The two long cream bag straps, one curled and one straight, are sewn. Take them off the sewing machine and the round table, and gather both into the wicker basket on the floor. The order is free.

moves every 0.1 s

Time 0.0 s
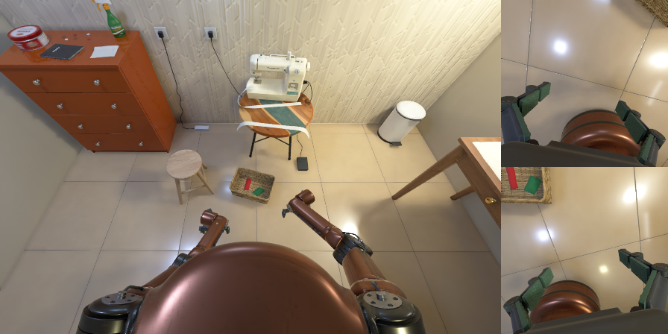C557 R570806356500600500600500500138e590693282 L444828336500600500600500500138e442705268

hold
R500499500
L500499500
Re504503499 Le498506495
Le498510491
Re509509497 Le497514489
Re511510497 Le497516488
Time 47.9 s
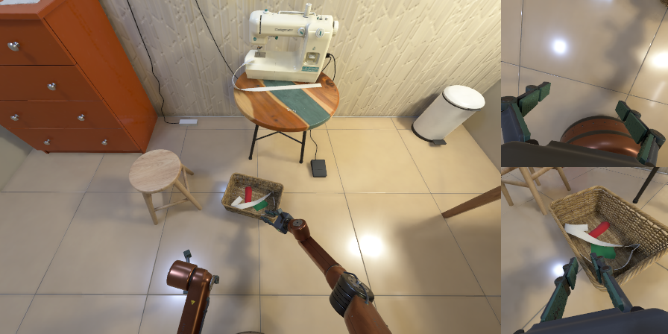C557 R522786348447569549558487581028e574686249 L444748263500600500600500500138e439701178

R481521485505501505493 L500500500
R476513480506501506500
R471513478505501508492
R464513478505500509500
R458512480505500511490
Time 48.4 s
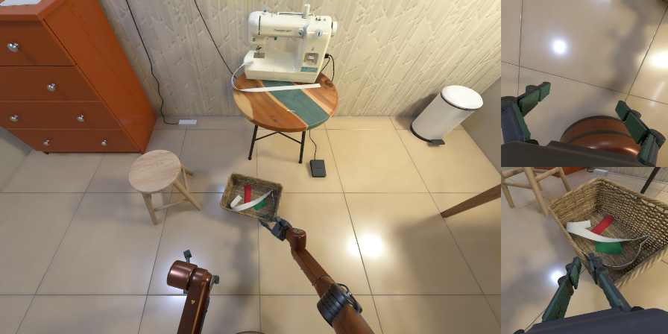C557 R517789343444562555559484579020e567692242 L444749264500600500600500500138e440702178

R459510483506500511500
R466503487506501511500
R472499488505501510500
R477500490503501508500
R486500493e478492509
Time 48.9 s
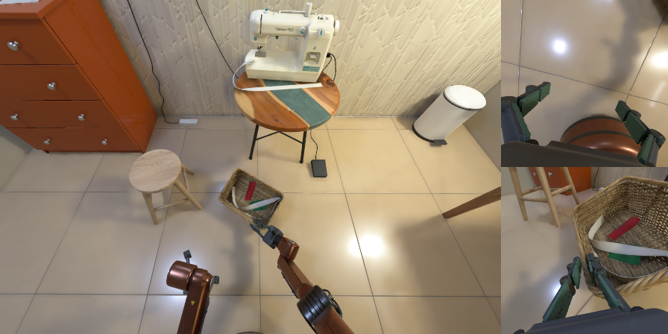C557 R504791337437549560562485577018e550691241 L444748263500600500600500500138e440701177

R491499496500500503500e489496504
R496500498e497499502
R496499498e496498504
R497500499e496498504
Re497498503
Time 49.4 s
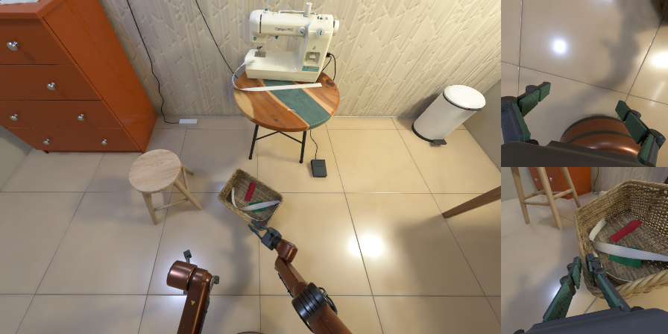C557 R502791336436547561562485577017e547690242 L444748263500600500600500500138e440701177

hold
hold
hold
hold
R498500499500500499500
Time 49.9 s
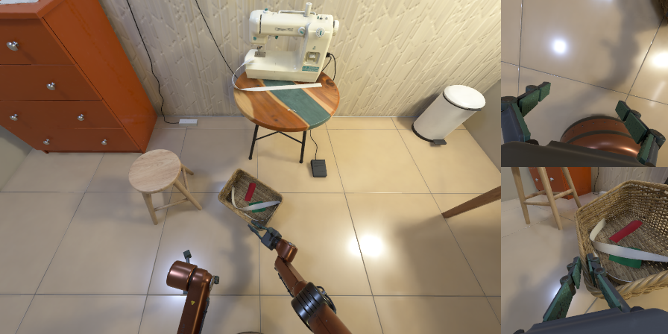C557 R502791336436547561562485577017e547690242 L444748263500600500600500500138e440701177

R499500499502499498500
R499501499505499496500
R500501500507498494500
R500502499509498492500
R500502499510497491500
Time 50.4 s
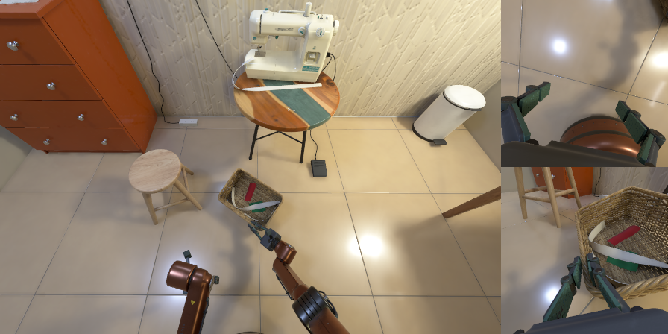C557 R502791336439546564560474576015e548691240 L444748263500600500600500500138e440701177

R500502499510497491500
R501502499510498491500e497502495
hold
R500501499504499496500
hold
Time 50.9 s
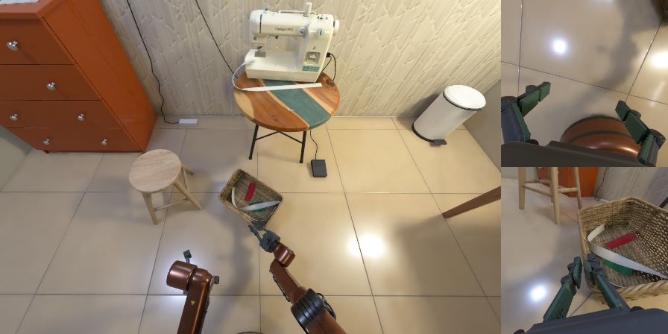C557 R502792335441544568555460574015e547692238 L444748263500600500600500500138e440701177

hold
hold
hold
R500500500500500500500
hold
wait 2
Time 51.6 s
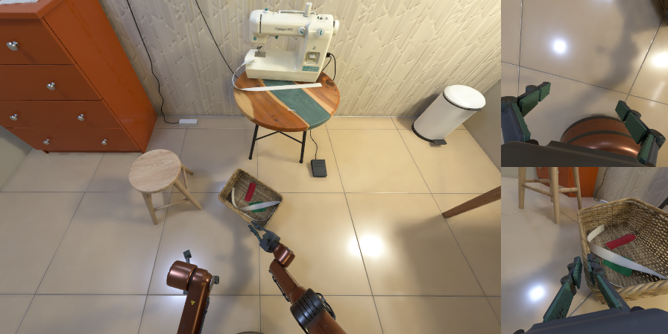C557 R502792335442544568555460573015e546692238 L444748263500600500600500500138e440701177

hold
R497498503501500500500e500499501
R496500504502500499500e499498503
R496499507503500498500e501498505
R497500508503500498500e506498507
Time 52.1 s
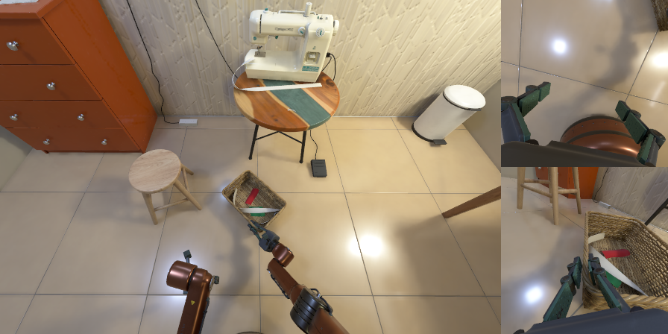C557 R502791337442542570555457572018e546691239 L444748263500600500600500500138e440701177

R498505503502499497500e510498507
R499506500500499497491e510498506
R500506498499499497491e507499504
R500506497499499498491e503500502
Re502500502
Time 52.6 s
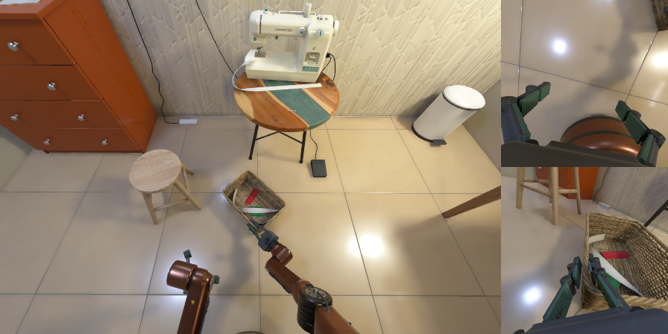C557 R500792337442542570555456571016e549691241 L444748263500600500600500500138e440701178

hold
hold
hold
hold
hold
R498505496498500498510e507504494
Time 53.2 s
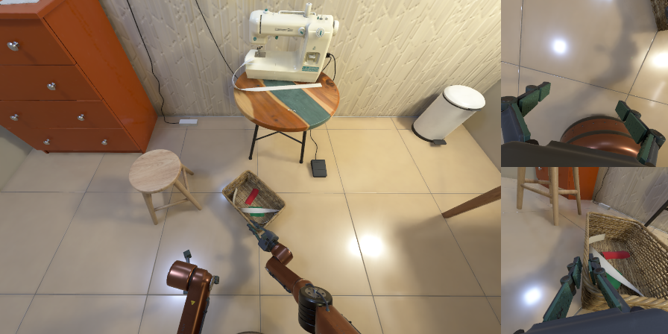C557 R500792337442542570555456571016e549691241 L444748263500600500600500500138e440701177

R501501499497501499507e516508488
R500496502494503503500e520508487
R501493505493505506500
R502493506490507508500
R502494506488508510500 L500499500
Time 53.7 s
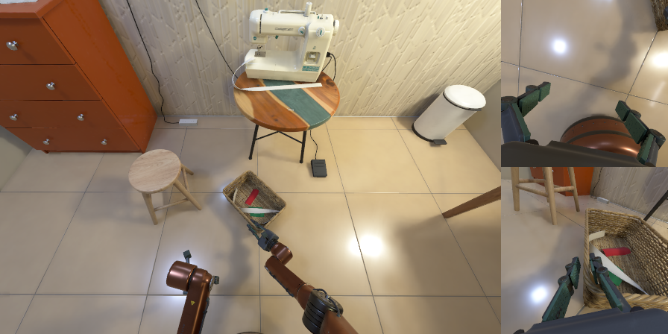C557 R501791337444546569560465572023e555693237 L444748263500600500600500500138e440701177

R501497505488508510500
R501498504489507509500
R500498503491505507500
R500498502493504505500
R500499501
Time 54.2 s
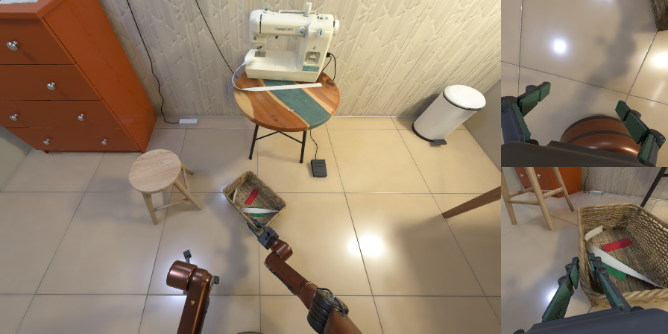C557 R501791339444549567569482570023e559693237 L444748263500600500600500500138e440701177

hold
R500500500499501501500
hold
R500500500500500500477
hold
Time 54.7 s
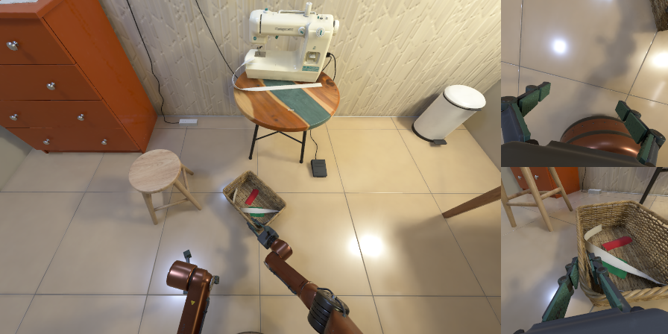C557 R501791339445550567570485569022e559693237 L444748263500600500600500500138e440701177

hold
R501499500500500500500
hold
hold
hold
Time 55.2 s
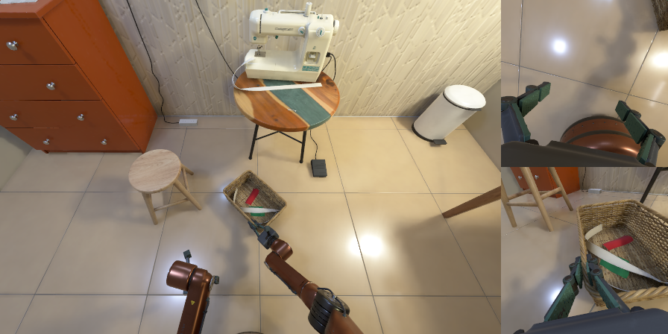C557 R501791339444550567570486570008e560693237 L444748263500600500600500500138e440701177

hold
hold
hold
R499493499
R499485498502500500500
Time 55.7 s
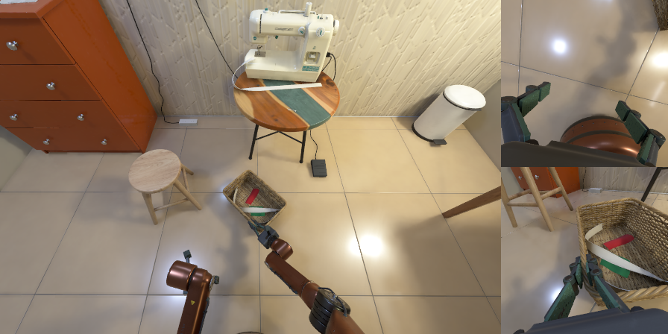C557 R501791339444550566570486570007e561693237 L444748263500600500600500500138e440701177

R498475497
R499466498
R499460498505500501500
R500458497
R500463497505500502500
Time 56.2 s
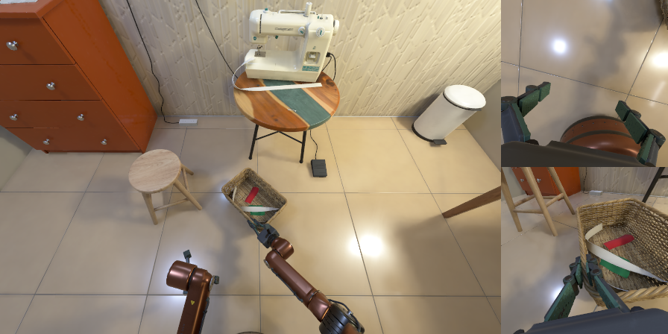C557 R500779337444551565570487570007e569697226 L444748263500600500600500500138e440701177

R501470498
R501481499
R500489499
hold
hold
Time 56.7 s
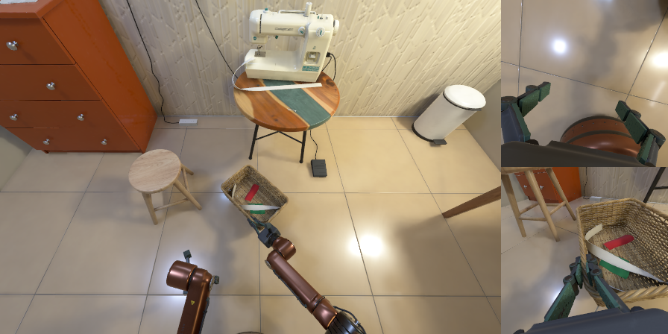C557 R501772337444549566570487570007e572698222 L444748263500600500600500500138e440701177

hold
hold
R500498500504501500500
R500497500
R499491496
R500483493
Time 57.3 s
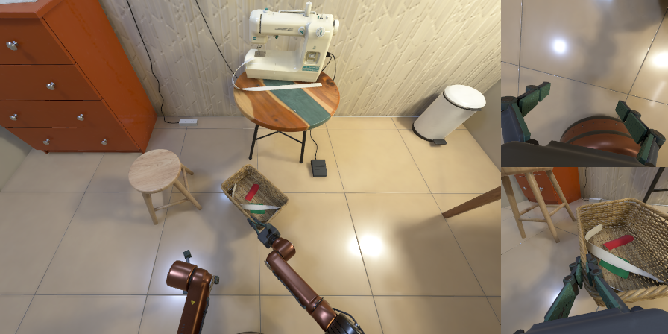C557 R500771336444548567571486569007e572698221 L444748263500600500600500500138e440701177

R499471488
R499460485504499500500
R498446488
R497436493
R496429500504499500500
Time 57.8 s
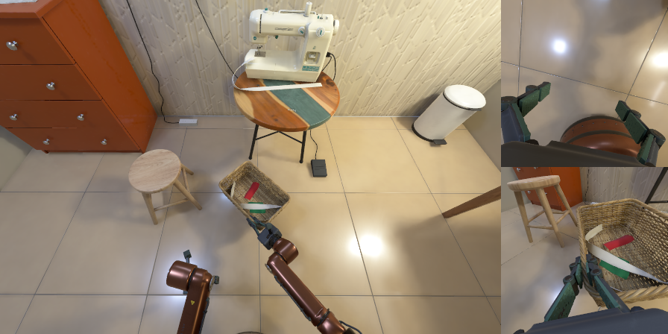C557 R500753332444549567571486569008e576700211 L444748263500600500600500500138e440701177

R496426506
R495425511504498501500
R495424514503498501500e511494519
R494424515e510493524
R495425515503498501500e507492527
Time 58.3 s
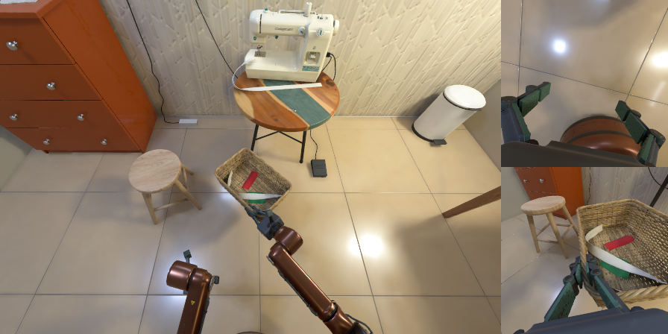C557 R498725336443549566569486571008e581698216 L444748263500600500600500500138e440701177

R494425515504498501500e505491529
R495426515504498501500e504489532
R494425515504498500500e503488535
R495425515504498500500e501486538
R495426515504498500500e500483540
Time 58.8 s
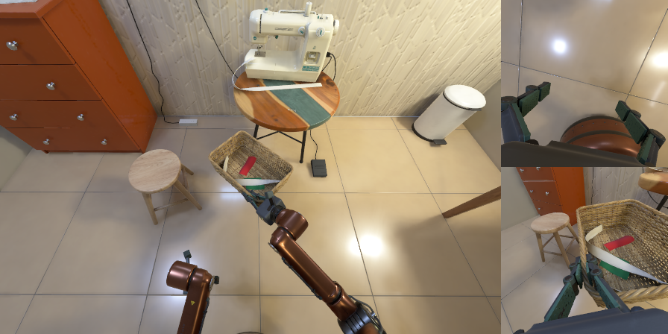C557 R496696342441549564568486572008e583693229 L444748263500600500600500500138e440701177

R494426515e499481541
R494426515504498501500e497478543
R495426515e496476544
R496426517503498501500e495473545
R497426519
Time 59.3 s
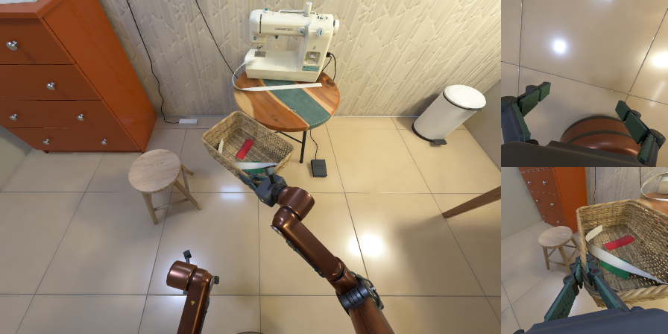C557 R494668349439549562566487574008e582684247 L444748263500600500600500500138e440701177

R499429525503500500500
R501433531503501500500
R505439539502503500500
R508445545502504500500
R512455551501505500500
